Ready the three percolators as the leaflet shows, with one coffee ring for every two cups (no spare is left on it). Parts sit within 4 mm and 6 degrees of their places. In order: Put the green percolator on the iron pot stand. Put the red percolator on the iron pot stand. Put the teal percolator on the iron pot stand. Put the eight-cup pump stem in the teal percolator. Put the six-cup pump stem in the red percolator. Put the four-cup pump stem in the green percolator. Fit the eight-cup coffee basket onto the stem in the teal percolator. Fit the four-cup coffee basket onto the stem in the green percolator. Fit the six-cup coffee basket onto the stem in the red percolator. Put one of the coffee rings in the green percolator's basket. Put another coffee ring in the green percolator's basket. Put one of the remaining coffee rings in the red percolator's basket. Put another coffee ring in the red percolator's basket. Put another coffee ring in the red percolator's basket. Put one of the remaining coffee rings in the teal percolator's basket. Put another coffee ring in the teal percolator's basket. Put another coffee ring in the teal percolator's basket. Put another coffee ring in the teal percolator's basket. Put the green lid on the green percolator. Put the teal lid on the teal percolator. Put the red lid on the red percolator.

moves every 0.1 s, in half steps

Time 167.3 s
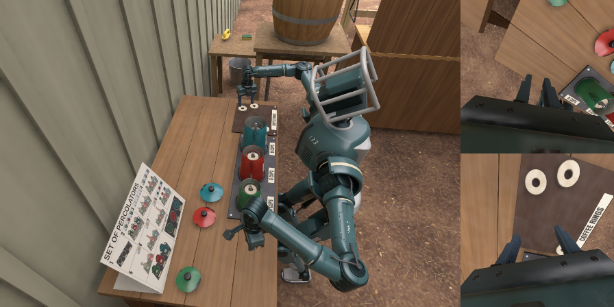C546 R524751595500600500594500535069e599691589 L519725356500600500475500597023e582692321

R485560583
R485560583
R485554576502500501500
R488542560
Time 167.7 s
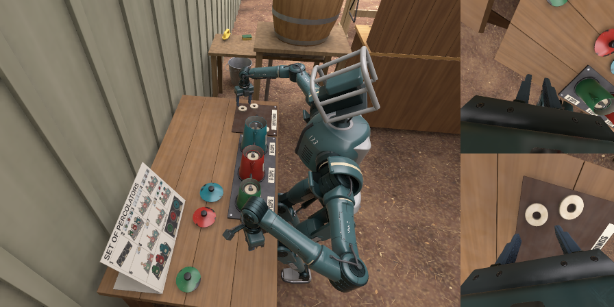C546 R521763612500600500594500535069e592693588 L519725357500600500475500597023e582692321

R491530542
R495516522e484500498
Re494494500
hold
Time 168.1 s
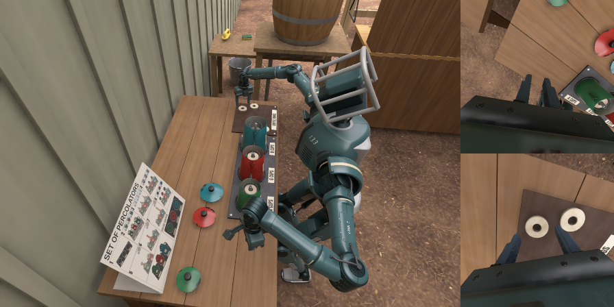C546 R520766616500600500594500535069e588693587 L519725356500600500475500597023e582692321

hold
hold
hold
R498512499
R498526499
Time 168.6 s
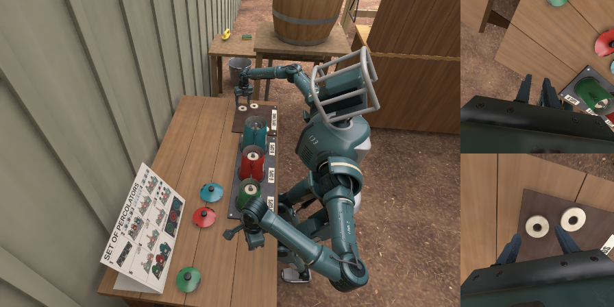C546 R520767616500600500594500535069e587693587 L519725356500600500475500597023e582692321

R501534498
R500534500
R500530500
R500524500
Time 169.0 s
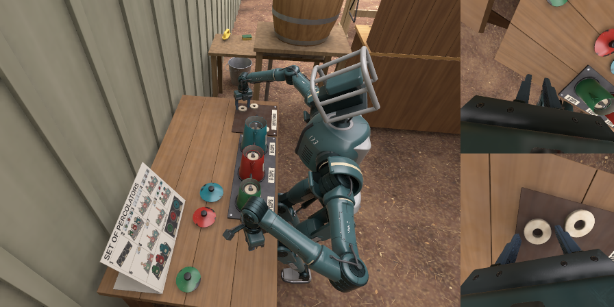C546 R520774616500600500594500535069e586696586 L519725356500600500475500597023e582692321

R500514500
hold
hold
R500500500500500500482
hold
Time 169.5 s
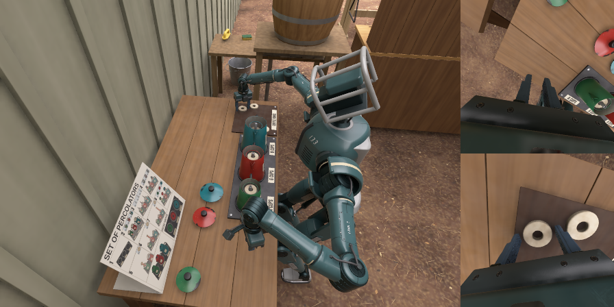C546 R520776616500600500594500535068e585696586 L519725356500600500475500597023e582692321

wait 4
R500500500500500500495
hold
hold
R500496500
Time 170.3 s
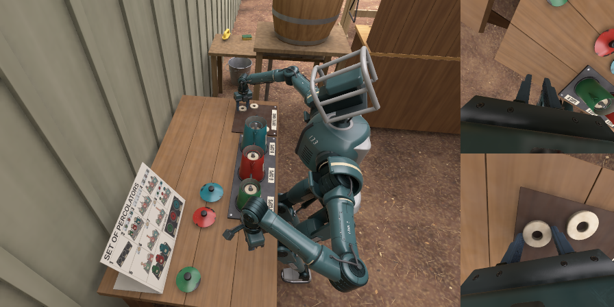C546 R520776616500600500594500535055e585696586 L519725356500600500475500597023e582692321

R500492500
R502480496
R502466490
R503452473
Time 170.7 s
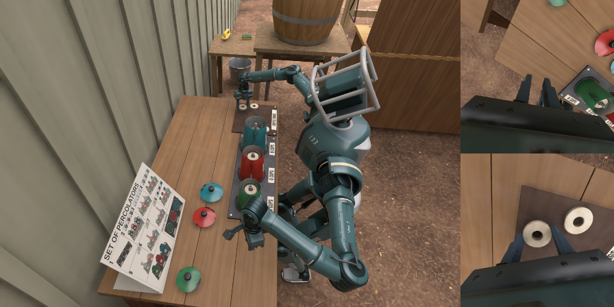C546 R520770614500600500594500535055e587695587 L519725357500600500475500597023e582692321

R508444456
R510440439
R511434427
R512432420
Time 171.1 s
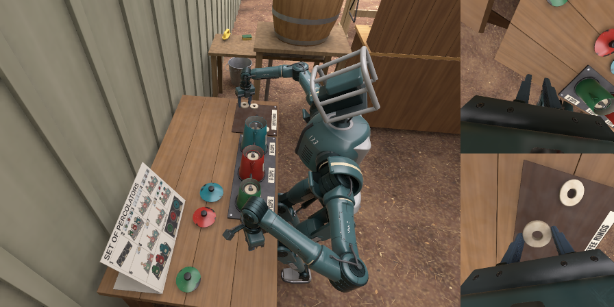C546 R522756600499600501594500535055e596692589 L519725356500600500475500597023e582692321

R512430420
R512432420
R514432419
R513434417
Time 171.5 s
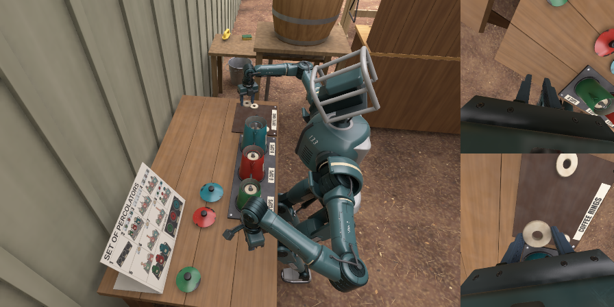C546 R525741583499600501594500535055e601690589 L519725356500600500475500597023e582692321

R514438415
R514442410
R515448407e484480496
R514458404
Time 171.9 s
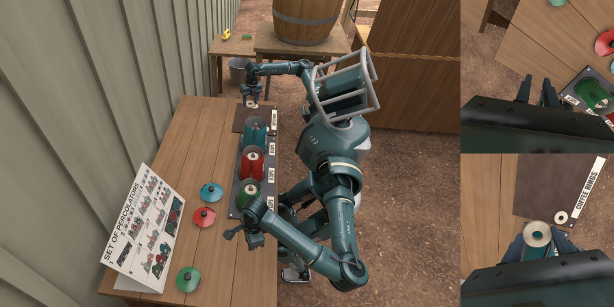C546 R529729564499600502594500535055e600688589 L519725357500600500475500597023e582692321

R516464400
R516472398
R515478398
R515486398
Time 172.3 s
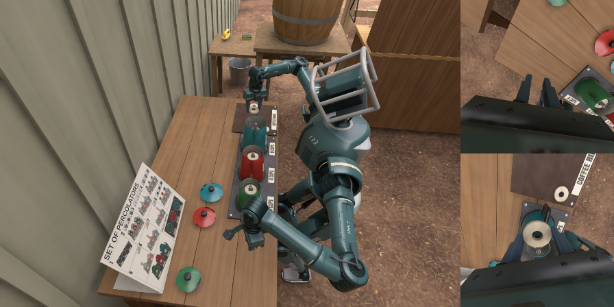C546 R532724542500600502594500535055e592683587 L519725356500600500475500597023e582692321

R515492402
R514498421e460476486
R509500447
R505500472
